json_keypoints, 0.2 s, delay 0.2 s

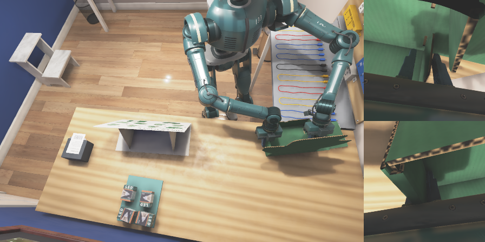R 583 -11 23, 35 -7 -93, 19 98 0, 10. L 652 206 37, 54 -13 -83, 23 97 0, 30. Base. Camera 787 -400 1035, -42 1 -91, 26 96 -11
{"right": {"points": [541.2, -2.8, 135.4, 580.3, -25.5, 23.2, 586.0, 3.8, 23.2]}, "left": {"points": [586.8, 221.8, 136.2, 657.8, 230.5, 36.7, 646.2, 181.7, 36.8]}, "base": [0.0, 0.0, 0.000]}

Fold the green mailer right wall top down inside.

{"right": {"points": [541.6, -2.6, 134.2, 581.7, -25.3, 22.5, 587.3, 3.0, 22.4]}, "left": {"points": [567.3, 246.3, 221.6, 613.1, 246.9, 108.7, 605.1, 205.1, 113.3]}, "base": [0.0, 0.1, 0.000]}
